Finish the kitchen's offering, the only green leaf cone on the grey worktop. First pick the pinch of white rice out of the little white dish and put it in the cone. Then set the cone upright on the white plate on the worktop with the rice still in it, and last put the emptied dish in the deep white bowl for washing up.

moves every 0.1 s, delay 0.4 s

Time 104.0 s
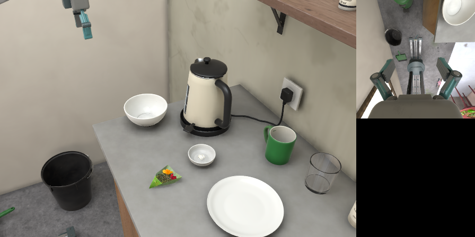C537 R423610516500600500544500410096e401560506

hold
B503500500
B512500500
B525499500
B538499499
B549499499
B557499499
B563499499
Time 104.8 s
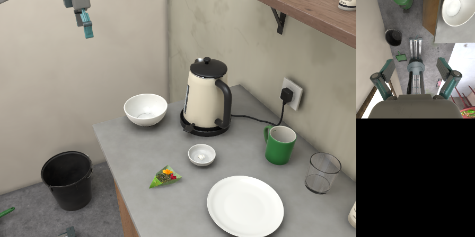C537 R426609518501600500545500410096e405560508

B567499499
B568498499
B566498499
B562499499
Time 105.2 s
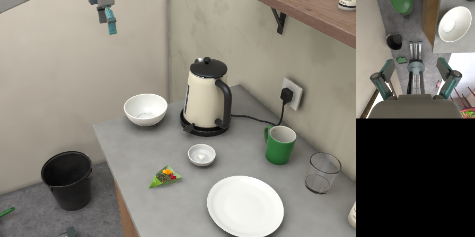C537 R447610527500600500544500410096e426560517

B556500499
B548499499
B537499499
B525500499
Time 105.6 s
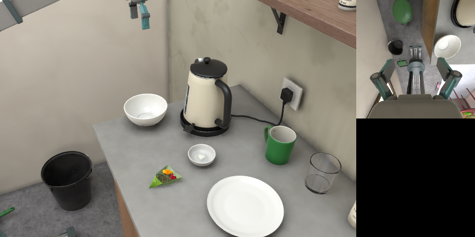C537 R473610538500600500544500410096e451560528

B512500500
hold
hold
hold
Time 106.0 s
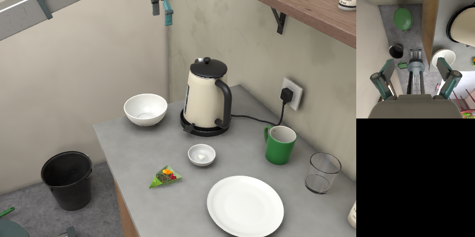C537 R489610544500600500544500410096e466560535

hold
hold
hold
hold
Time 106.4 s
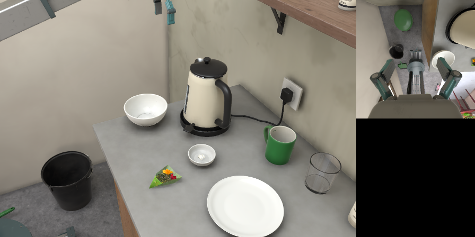C537 R488610545500600500544500410096e467560535

hold
hold
R500501495500500500460
R499504488500500500460
R498508474500499500460
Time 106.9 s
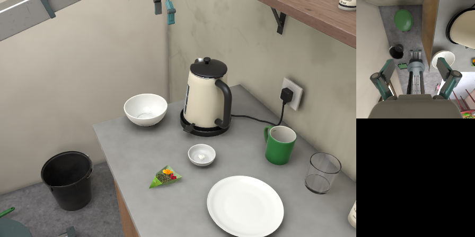C537 R489610545500600500544500410096e467560535

R497512461500498500460
R496515448500497500465
R496518439500497500500
R496519434500496500500
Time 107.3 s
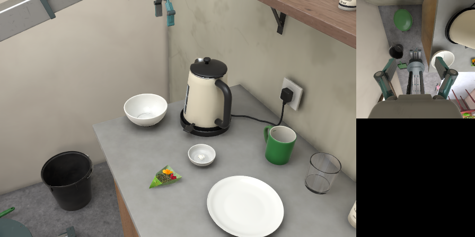C537 R488611541500600500544500410077e466561532

R496520433500496500500
R496520433500495500500
R495520433499495500500
R495520432499495500500
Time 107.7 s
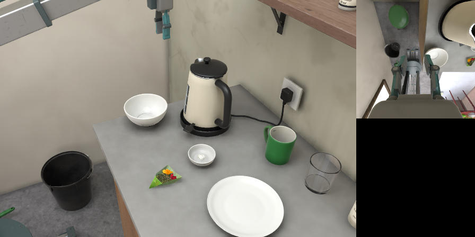C537 R487617522500600500547500412042e464566514

R495520432499494500500
R496520433500494500500
R498521433500494500500
R504523435500494500500
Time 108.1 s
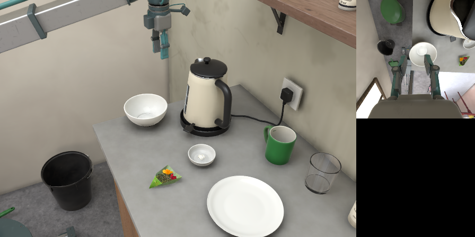C537 R485623499500600500552500415042e462573494

R511525437499494500500
R522528442499495500500
R532530447499495500500
R541532453500495500500
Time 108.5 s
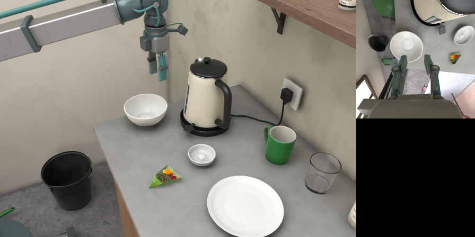C537 R484631476500600500558500419042e460579474

R545533457500495500500
R548533460500495500500
R547532461500496500500
R544529464500497500500
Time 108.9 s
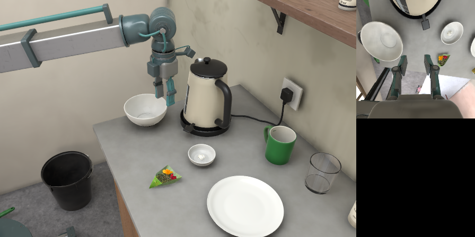C537 R494641458500600500563500423042e469588457

R538526468
R528519477499498499500
R519513484
R509506492
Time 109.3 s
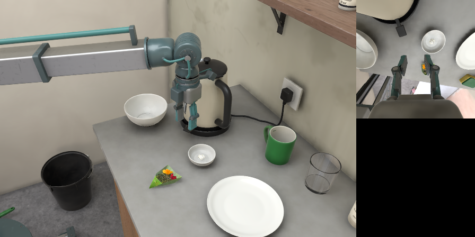C537 R510652444499600500567501426042e485597445

R504502497500500500500
hold
R500500500500500500490
hold
